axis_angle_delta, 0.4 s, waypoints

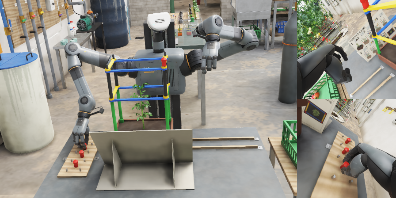R 454 -383 40, 5 -1 -100, 97 -23 5, 16, tips 16 29 124, 25 61 125, 6 62 124, -13 40 65. L 439 248 400, 0 1 -100, -98 18 0, 14, tips 17 -25 107, 26 -68 109, 6 -43 75, -13 -40 67. Base. Camera 1858 152 910, -91 -12 -40, -9 99 -8

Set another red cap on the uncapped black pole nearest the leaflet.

right position: 0.0 0.0 1.2; gripper: 0.0; thumb: 0.2 1.9 -0.6; index: -0.1 -1.2 -0.4; middle: 0.0 -0.8 -0.3; ring: 0.0 0.0 -0.4
left position: 0.0 0.0 0.0; gripper: 1.4; thumb: 0.0 0.0 0.0; index: 0.0 0.0 0.0; middle: 0.0 0.0 -0.1; ring: 0.0 0.0 0.0
base: 0.0 0.0 0.0
